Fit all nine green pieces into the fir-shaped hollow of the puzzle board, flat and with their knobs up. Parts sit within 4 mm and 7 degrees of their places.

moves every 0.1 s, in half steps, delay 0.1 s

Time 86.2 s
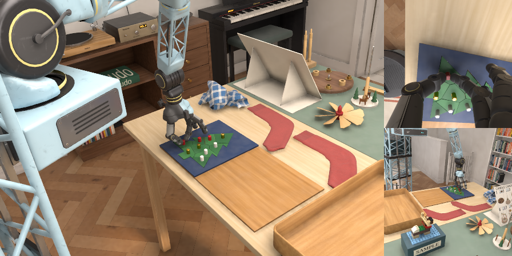C531 R471703569505600506574492567008t500484676i530595676m500515678r470594676e483531516

hold
Rt500500499m500500499
Rt500497499m500502499
Rm500503499
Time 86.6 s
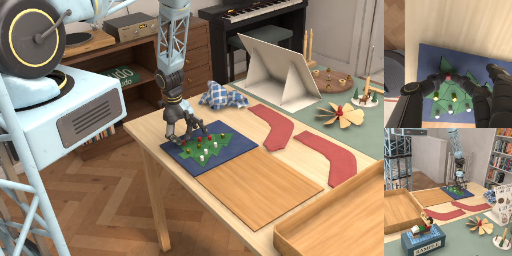C531 R471703569505600506574492567011t500482675i530595676m500517678r470594676e483531516

Rt500497500
Ri500508496r500509496
R500498500t500497501i500516491m500503501r500519490
R503486500501500501500t500495501i500517491m500504501r500520489
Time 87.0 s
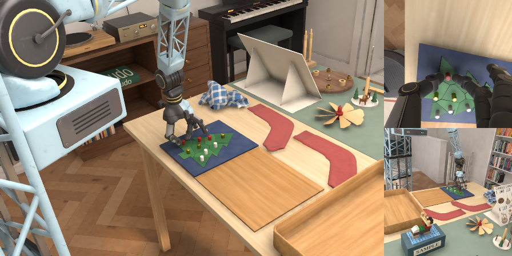C531 R471703569505600506574492567017t500479675i530599674m500520677r470599674e483531516

R506472497503500503500i500516490r500517488
R518454492509502508500i500514490r500512490
R528444487516502512500i500511491r500509492
R546434482525504517500t500495500m500504500
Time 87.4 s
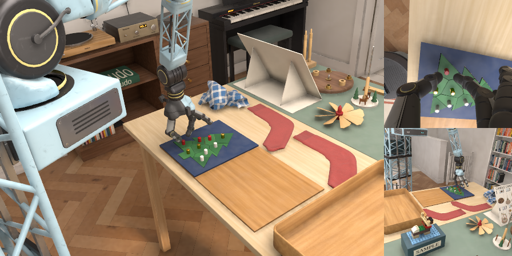C531 R473697569502599510575492566024t500475676i530619662m500523678r470619661e485526514

R553432478529508521500t500492500m500507500r500504497
R558434475532510524500t500490500i500502498m500510500
R558438475534512525500t500488500m500511500
R563438473538514527500t500488500m500512500
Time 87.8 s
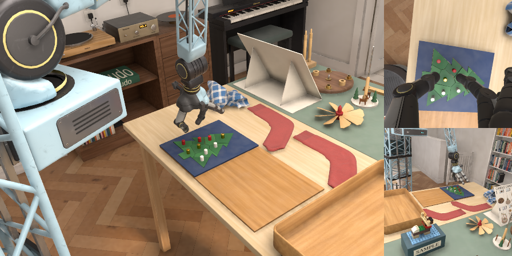C531 R483683565489595531579490560040t500467676i530624657m500531678r470625656e493511505

R568434470542516528500t500488500m500512500
R569434469545516528500t500489500m500511500
R568438470545516525500
R558448475542514522500
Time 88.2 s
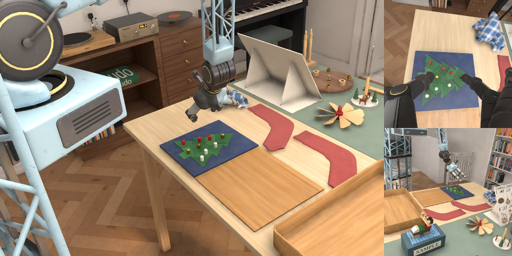C531 R496669560478579558587489548066t500454676i530625657m500544678r470625657e506504491

R550460481538512521500
R539474484530510517500
R528486487522508512500
R514496494513504507500
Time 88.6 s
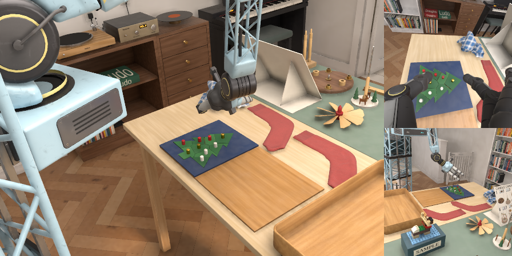C531 R506661557475560576592490538071t500452676i530625657m500547678r470625657e521507473

R504500498
hold
hold
hold
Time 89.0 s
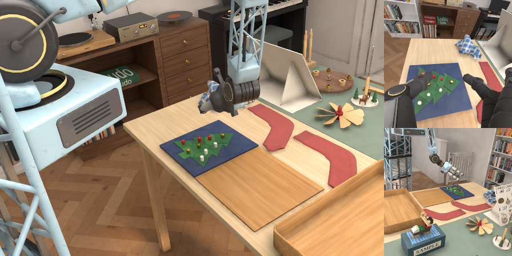C531 R507660556475557578593490537071t500452676i530625657m500547678r470625657e524510470

hold
hold
hold
hold
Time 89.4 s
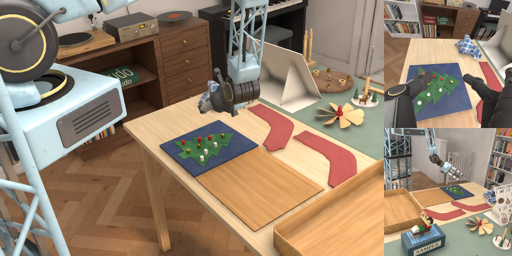C531 R507660556475557578593490537071t500452676i530625657m500547678r470625657e524510470

hold
hold
hold
hold
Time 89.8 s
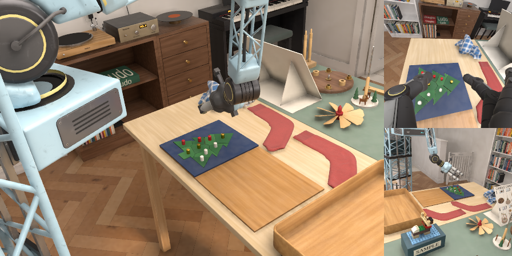C531 R507660556475557578593490537071t500452676i530625657m500547678r470625657e524510470

done
